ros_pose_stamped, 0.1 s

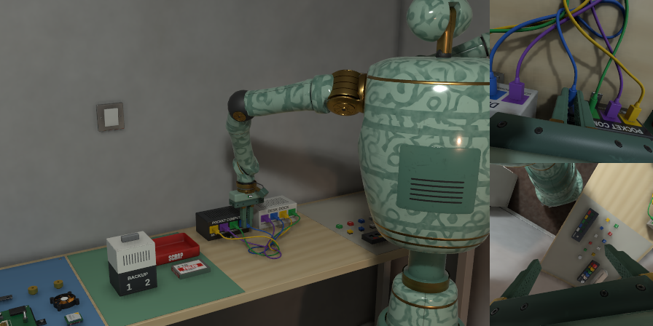R 344 55 366, 0 0 -100, 0 100 0, 110. L 257 585 46, -1 0 -100, -70 71 0, 12. Base. Camera -1538 72 812, 92 27 -28, 27 -96 -1
right_pose: {position: {x: 0.3441, y: 0.0553, z: 0.3656}, orientation: {x: 0.000, y: 1.000, z: 0.000, w: 0.000}}
right_gripper: {position: 0.1100}
left_pose: {position: {x: 0.2575, y: 0.5849, z: 0.0458}, orientation: {x: 0.379, y: -0.925, z: 0.000, w: 0.005}}
left_gripper: {position: 0.0115}
base: {forward: 0.0000, left: 0.0000, turn_left: 0.000}

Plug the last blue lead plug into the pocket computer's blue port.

left_pose: {position: {x: 0.2618, y: 0.5898, z: 0.0453}, orientation: {x: 0.376, y: -0.927, z: 0.000, w: 0.005}}
left_gripper: {position: 0.0004}
base: {forward: 0.0001, left: 0.0001, turn_left: 0.000}
